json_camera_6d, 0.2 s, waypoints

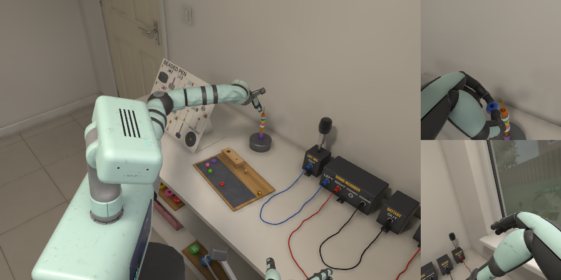R 152 224 595, 45 -13 89, 89 7 -44, 81, tips 13 -10 103, 18 89 104, 3 90 105. L 208 -131 1423, 58 63 52, 5 61 -79, 6, tips 15 -25 91, 15 -49 92, 6 -38 54. Base. Camera 981, 0 -79 -62
{"right": {"position": [0.152, 0.224, 0.595], "rotation": [0.007, -0.989, -0.148, 0.895, 0.073, -0.441], "gripper": 0.081, "thumb": [0.013, -0.010, 0.103], "index": [0.018, 0.089, 0.104], "middle": [0.003, 0.090, 0.105]}, "left": {"position": [0.208, -0.131, 1.423], "rotation": [0.815, -0.483, -0.320, 0.050, 0.609, -0.792], "gripper": 0.006, "thumb": [0.015, -0.025, 0.091], "index": [0.015, -0.049, 0.092], "middle": [0.006, -0.038, 0.054]}, "base": [0.000, 0.000, 0.000]}

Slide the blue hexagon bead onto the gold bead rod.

{"right": {"position": [0.152, 0.224, 0.595], "rotation": [0.008, -0.989, -0.148, 0.895, 0.073, -0.440], "gripper": 0.081, "thumb": [0.013, -0.010, 0.103], "index": [0.018, 0.089, 0.104], "middle": [0.003, 0.090, 0.105]}, "left": {"position": [0.207, -0.145, 1.428], "rotation": [0.814, -0.500, -0.296, 0.087, 0.609, -0.788], "gripper": 0.000, "thumb": [0.015, -0.028, 0.089], "index": [0.016, -0.045, 0.090], "middle": [0.006, -0.037, 0.055]}, "base": [0.000, 0.000, 0.000]}
